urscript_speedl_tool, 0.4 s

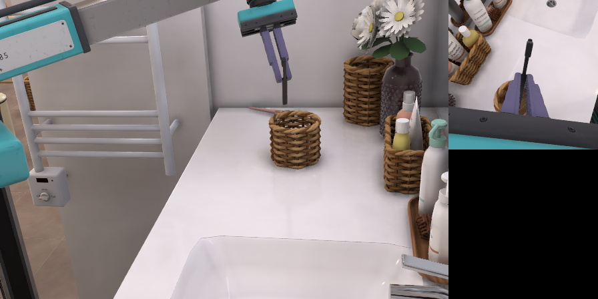R 104 384 1216, 19 82 -54, -98 15 -11, 11. Camera 613, -3 42 91, 100 8 0

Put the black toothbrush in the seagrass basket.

speedl(in_tool([-0.056, -0.061, -0.036, 0.13, 0.28, -0.61]), a=5)
rq_move(255)
